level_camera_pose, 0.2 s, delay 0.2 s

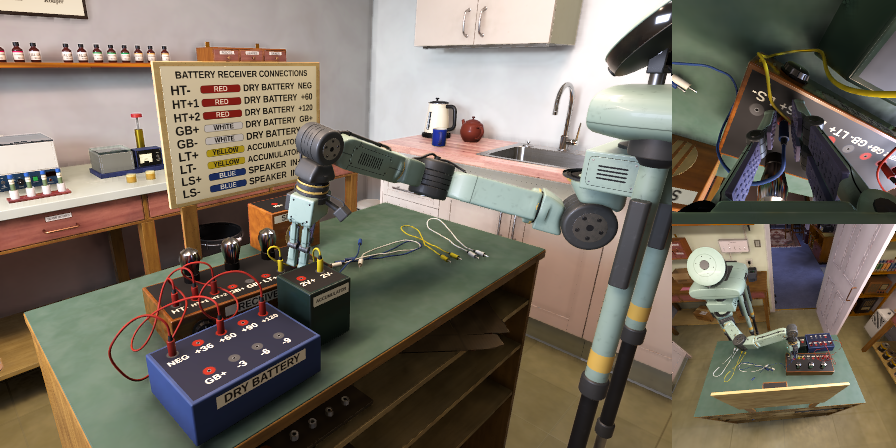R -71 386 844, -17 98 7, -38 0 -92, 17. Base. Camera 482, 0 35 94, 100 -1 0
R482597461483598507462500408017 B500500500

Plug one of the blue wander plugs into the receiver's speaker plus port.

R481593462463592515462500408018
